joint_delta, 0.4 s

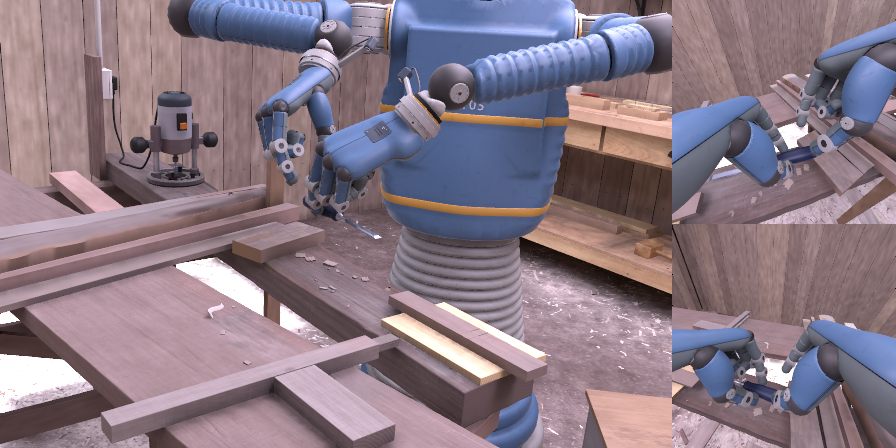R joints 97 66 81 137 45 85 -53, 614 -311 177, 31 28 -91, 72 -70 3, 27, tips 26 38 198, 27 111 200, 11 70 120, -19 65 107. L joints 94 8 76 78 105 33 -152, 654 -256 127, -31 -33 -89, -71 70 -1, 8, tips 26 -51 197, 29 -98 200, 11 -72 101, -19 -68 90. Torso joints 232. Camera 1968 -20 510, -94 -16 -30, -18 98 5

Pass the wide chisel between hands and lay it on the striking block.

R496496496501498499507501t500500500i500500500m500500500r500500500 L499499503493500499497492t502479493i503520493m500500500r500500500
